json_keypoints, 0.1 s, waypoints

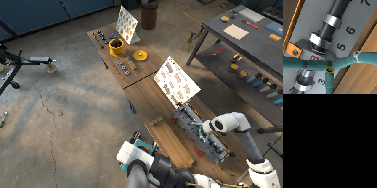R 384 -303 167, 0 0 -100, -83 56 0, 9, tips 0 -10 166, 10 5 167, -10 5 167. Base. Camera 96 19 1008, 39 21 -90, 46 -89 -1
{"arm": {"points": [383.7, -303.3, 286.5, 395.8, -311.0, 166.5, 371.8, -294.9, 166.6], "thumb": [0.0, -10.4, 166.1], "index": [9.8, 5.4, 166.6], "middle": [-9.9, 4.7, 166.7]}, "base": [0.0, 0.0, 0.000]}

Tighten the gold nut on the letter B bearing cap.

{"arm": {"points": [383.0, -303.1, 287.5, 382.0, -312.7, 167.4, 384.2, -292.8, 167.5], "thumb": [0.0, -3.8, 162.2], "index": [1.0, 0.7, 161.5], "middle": [-1.2, 0.9, 162.1]}, "base": [0.1, -0.6, 0.001]}
